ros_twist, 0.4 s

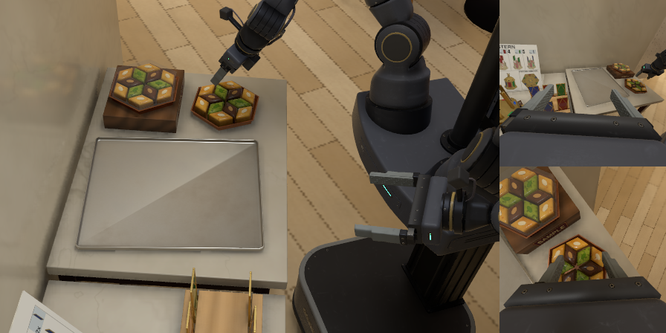R 433 -382 98, 31 -36 -88, -76 -65 0, 73. L 368 257 305, 76 -57 -29, -59 -80 2, 110. Base. Camera 806 818 1104, -25 -63 -73, -95 30 6

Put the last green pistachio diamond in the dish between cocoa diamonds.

right_twist: {linear: {x: -0.092, y: 0.123, z: 0.102}, angular: {x: -0.04, y: -0.04, z: 0.40}}
right_gripper: {position: 0.110}
left_twist: {linear: {x: -0.001, y: 0.000, z: 0.000}, angular: {x: 0.00, y: 0.00, z: 0.00}}
left_gripper: {position: 0.110}
cmd_vel: {linear: {x: 0.000, y: 0.000}, angular: {z: 0.000}}
